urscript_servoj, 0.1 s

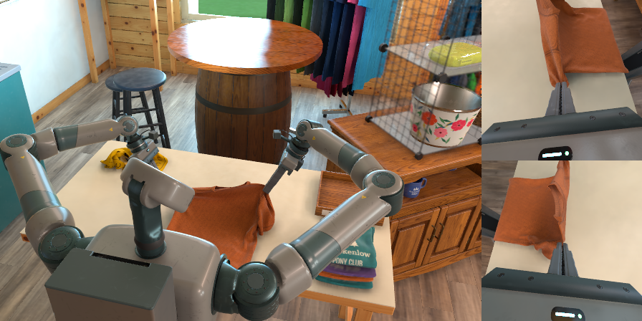R joints 109 43 -102 91 -52 77 -45, 619 -174 125, -12 46 -88, 99 0 -13, 3. L joints 104 52 -100 102 -56 71 -43, 574 192 86, -11 -50 -86, -99 0 13, 3. Torso joints 527. Base. Camera -597 -341 1045, 82 18 -55, 23 -97 2
servoj([1.8964, 0.7592, -1.7781, 1.5814, -0.9139, 1.3364, -0.7889]) # right
rq_move(249) # right
servoj([1.8161, 0.9020, -1.7409, 1.7731, -0.9701, 1.2478, -0.7568]) # left
rq_move(250) # left
set_torso([0.527])
set_base([0.000, 0.000, 0.0000])

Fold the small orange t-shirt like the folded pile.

servoj([1.8523, 0.6894, -1.8029, 1.4516, -0.8992, 1.3368, -0.8531]) # right
rq_move(245) # right
servoj([1.7764, 0.8565, -1.7457, 1.6569, -0.9617, 1.2816, -0.8226]) # left
rq_move(253) # left
set_base([0.000, 0.000, 0.0002])
